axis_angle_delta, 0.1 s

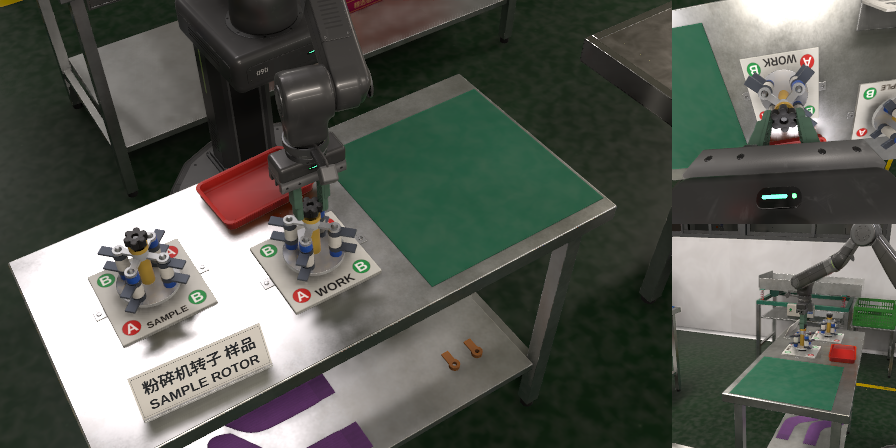R 628 -227 846, 0 0 -100, -7 -100 0, 33. Base. Camera 1450 -664 1802, -59 35 -73, 54 84 -3

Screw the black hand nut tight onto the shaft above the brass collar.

position: 0.0 0.0 0.0; rotation: 0.78 0.53 0.33 0.6; gripper: 4.7
base: 0.0 0.0 0.0
